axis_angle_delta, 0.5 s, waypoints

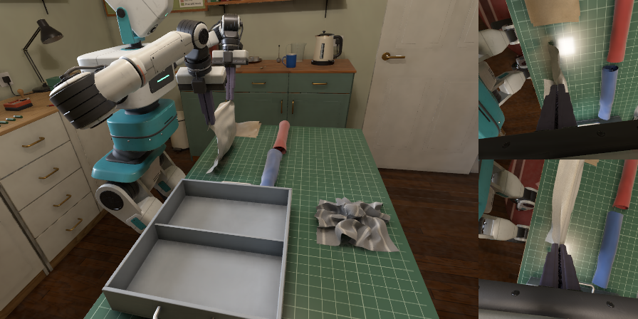R 358 -161 211, -1 28 -96, 100 2 0, 2. L 373 76 212, -2 -27 -96, 100 -7 0, 2. Base. Camera 589 -904 508, -17 85 -50, 98 17 -5

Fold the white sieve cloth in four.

right position: 5.9 0.9 -3.9; rotation: -0.38 -0.92 -0.12 0.2; gripper: 0.4
left position: 5.9 0.9 -4.0; rotation: 0.69 -0.69 0.21 0.3; gripper: 0.4
base: 0.0 0.0 0.0
